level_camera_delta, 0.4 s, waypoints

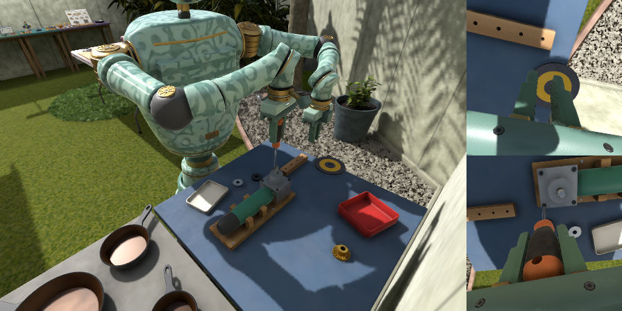R 110 377 613, 0 100 -1, -64 -1 -77, 30. L 268 472 746, 0 100 0, 74 1 68, 17. Base. Camera 585, -3 58 81, 100 5 0

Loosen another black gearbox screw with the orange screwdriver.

R499502500501392501470 L500500500 B500500500
